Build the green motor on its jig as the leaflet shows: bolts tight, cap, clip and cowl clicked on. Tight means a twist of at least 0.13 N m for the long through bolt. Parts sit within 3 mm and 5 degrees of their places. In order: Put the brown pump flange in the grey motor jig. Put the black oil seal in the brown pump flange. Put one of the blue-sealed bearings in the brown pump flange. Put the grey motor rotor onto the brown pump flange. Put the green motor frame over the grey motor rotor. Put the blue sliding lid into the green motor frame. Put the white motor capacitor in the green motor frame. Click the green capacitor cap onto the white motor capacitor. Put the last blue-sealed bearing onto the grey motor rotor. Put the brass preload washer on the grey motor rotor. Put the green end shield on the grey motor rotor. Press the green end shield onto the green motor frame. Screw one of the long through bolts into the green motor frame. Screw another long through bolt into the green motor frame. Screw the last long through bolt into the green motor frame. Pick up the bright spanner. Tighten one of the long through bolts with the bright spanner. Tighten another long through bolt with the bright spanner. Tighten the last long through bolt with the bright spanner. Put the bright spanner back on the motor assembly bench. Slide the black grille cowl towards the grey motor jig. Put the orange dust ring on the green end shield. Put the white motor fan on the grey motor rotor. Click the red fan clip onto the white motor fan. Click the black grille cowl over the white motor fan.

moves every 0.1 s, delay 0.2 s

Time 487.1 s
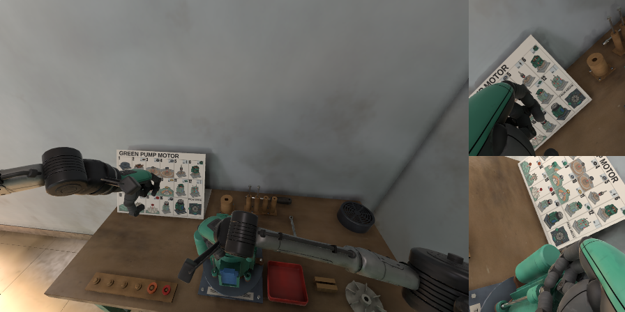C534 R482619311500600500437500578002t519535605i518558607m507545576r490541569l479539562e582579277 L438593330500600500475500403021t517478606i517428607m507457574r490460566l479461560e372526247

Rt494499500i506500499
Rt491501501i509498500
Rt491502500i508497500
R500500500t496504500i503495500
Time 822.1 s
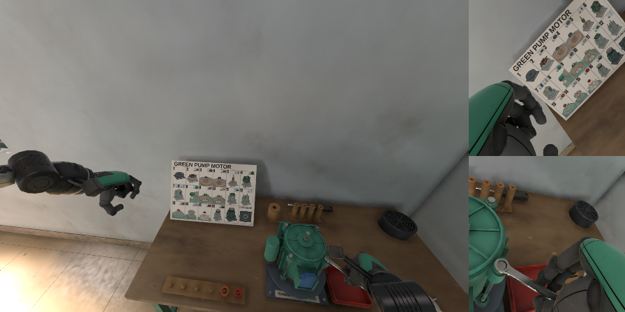C533 R578636305491599512569497573001t515536623i524554625m506550624r490541558l478541552e571602196 L421595333500600500469500405015t517474606i518432608m506456574r490460566l479461559e372522240

R500498500t500488501i500513500m500516501r500498503l500498503
R500495500t500491501m500513501r500498503l501498503
R500492500t500497500r500500502l501499503
R500491500t500501500r500500502
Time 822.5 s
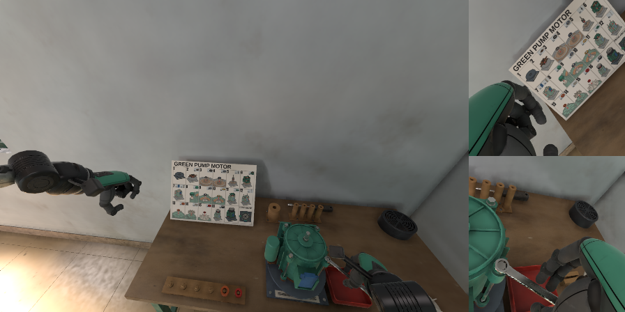C533 R578635305491599512568497573025t515526624i524566625m506565625r490539561l478539555e571602196 L421595333500600500469500405015t517474606i518432608m506456574r490460566l479461559e372522240

R500491500t500501500r500500502l500500502
R500493500r500500502
R500496500l500500502
Rr500501501
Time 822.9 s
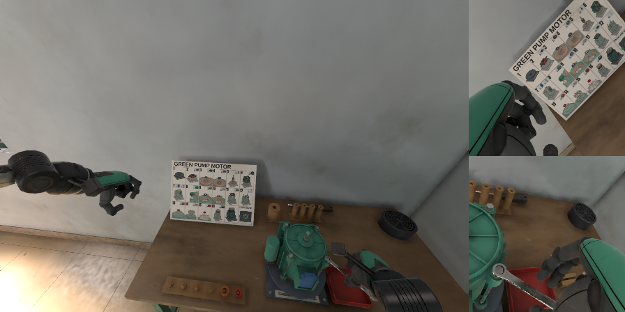C533 R578632305491599512568497573029t515525624i524569625m506568625r490539564l479538558e571602197 L421595333500600500469500405015t517474606i518432608m506456574r490460566l479461559e372522240

Rr500501501
Rr500501501l500501501
hold
Rt500496501i499506502m500497498
Rt499485502i497518503m499484487
Rt500473501i497529501m499477469
Rt500469498i495528497m500482459
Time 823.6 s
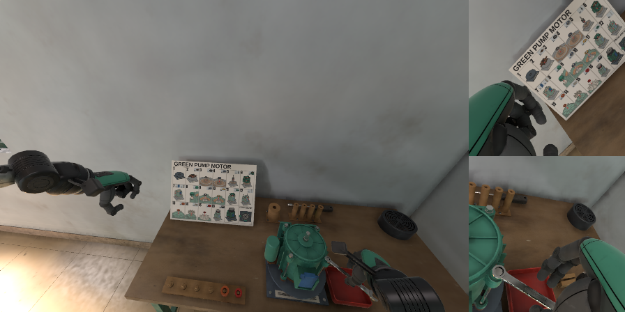C533 R578631305491599512568497573032t515523625i523573627m506566623r490540566l479539560e571602197 L421595333500600500469500405015t517474606i518432608m506456574r490460566l479461559e372522240

Rt501478497i494518496m501492467
Rt500489497m501498485
Ri497503499m500499494
Rm500500497
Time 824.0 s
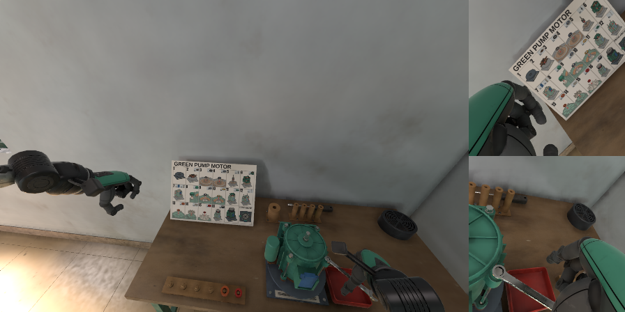C533 R578631305491599512569497573067t515492624i518603625m506544581r490540566l479539560e571602197 L421595333500600500469500405015t517474606i518432608m506456574r490460566l479461559e372522240

Rt500507502i499491502
R502502500497502505500t500513502i500485502e503502506
R503504500494504510500t500515500i500484497
R502504501495503508500t500511496i500489492
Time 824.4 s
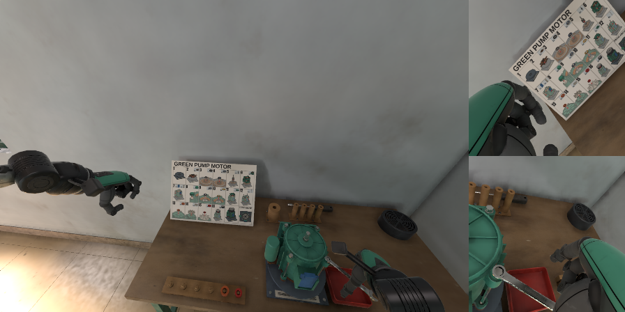C533 R578631305491599512569497573069t515489623i515603624m506543575r490540566l479539560e571602197 L421595333500600500469500405015t517474606i518432608m506456574r490460566l479461559e372522240

R501503501t500508491i500490485
R500503500t501511484i501489486
R500503499t501510486i502490491
R500503500t501512491i502490497
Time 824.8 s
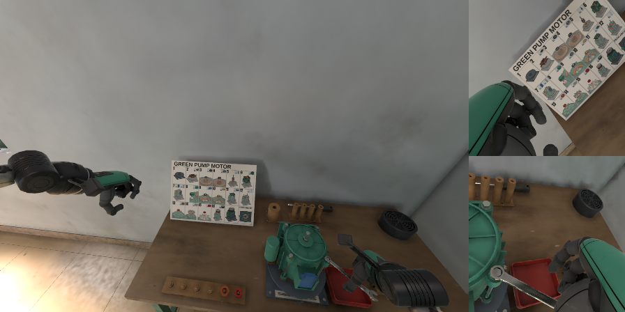C533 R579633305482598507571508570041t515507620i515583616m506543575r490540566l479539560e572603201 L421595333500600500469500405015t517474606i518432608m506456574r490460566l479461559e372522240

R500504500t501511497i501495500
R500504500t500505499i500495500
R500504500
R500503500
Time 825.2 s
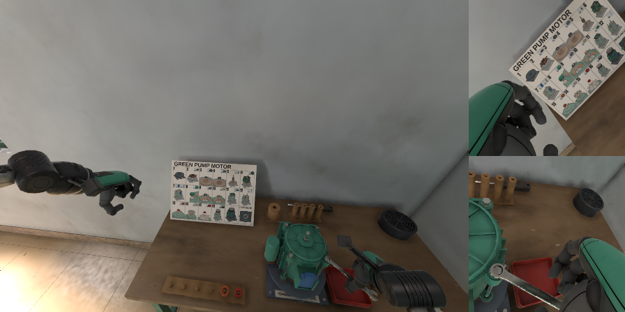C533 R579634305483598507571507570021t517521607i517570608m506543575r490540566l479539560e572603200 L421595333500600500469500405015t517474606i518432608m506456574r490460566l479461559e372522240

R500502500t500501500
R500502500
R500502500t501503500
R500502500t500501499i500497499m500500499l500500499
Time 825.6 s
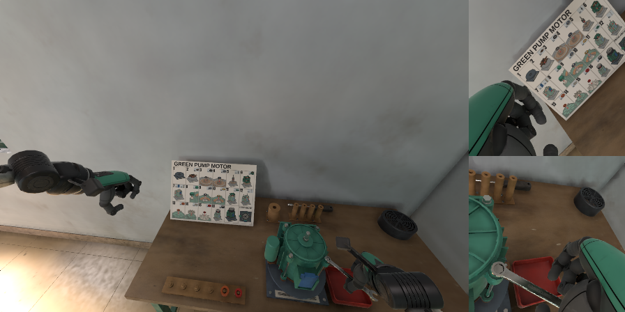C533 R579636305483598507571507570017t517524606i517568608m506543575r490540566l479539560e571603200 L421595333500600500469500405015t517474606i518432608m506456574r490460566l479461559e372522240

R500502500t500502500i500499500m500501500l501500500
R500502500t500501500i500501500
R500502500
hold
